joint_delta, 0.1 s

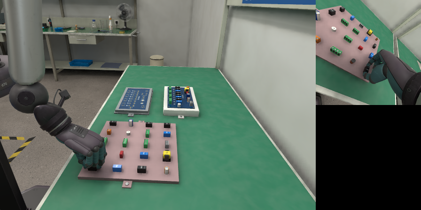R joints 14 51 -21 121 130 40 -149, 449 -164 18, 0 0 -100, 100 0 0, 10, tips 15 29 124, 15 64 125, 6 44 70, -10 40 62, -21 39 56. Torso joints 732. Base. Camera 646 -589 422, -4 89 -45, 100 6 2

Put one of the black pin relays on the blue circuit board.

R500499500501499499501490t500510497i501490497m500500498r500500497l500500498 B500500500
